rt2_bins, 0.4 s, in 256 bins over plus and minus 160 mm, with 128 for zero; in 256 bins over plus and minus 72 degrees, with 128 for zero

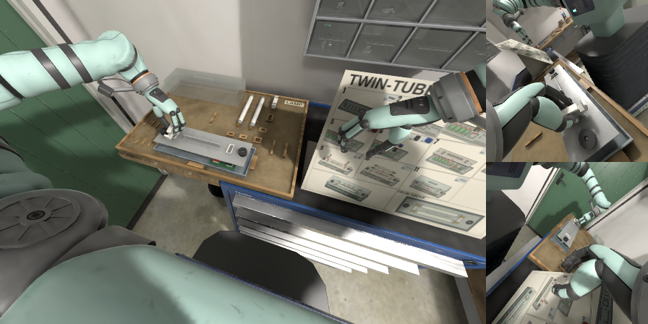R 359 -125 1144, 0 0 -100, 10 100 0, 32, tips 12 17 104, 20 62 105, 5 62 105. L 369 338 1055, -17 3 -99, 2 100 2, 7, tips 13 -29 104, 21 -49 105, 4 -48 105. Base. Head 18 52. Camera 106 24 1401, 52 19 -83, 31 -95 -3

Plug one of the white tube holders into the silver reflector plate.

0 128 128 128 128 128 128 152 128 128 128 128 128 128 128 128 128 129 128 127 129 139 130 255 128 128 128 128 128 128 128 128 128 128 128 128 128 128
